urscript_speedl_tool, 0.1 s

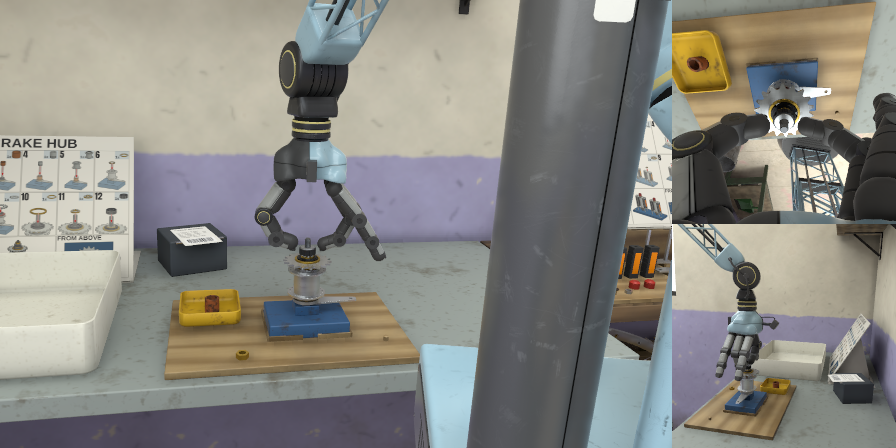R -32 304 927, 0 100 0, 100 0 8, 30, tips 0 -28 158, 30 109 169, 0 26 160, -30 111 168. Camera 453, 1 27 96, 100 -4 0

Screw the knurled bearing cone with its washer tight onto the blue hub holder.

speedl(in_tool([0.000, 0.000, 0.000, -0.01, 0.00, -1.79]), a=5)
rq_move(207)
set_thumb([0.000, 0.012, -0.001])
set_index([0.000, 0.045, -0.033])
set_middle([0.000, -0.010, -0.005])
set_ring([0.000, 0.023, -0.019])
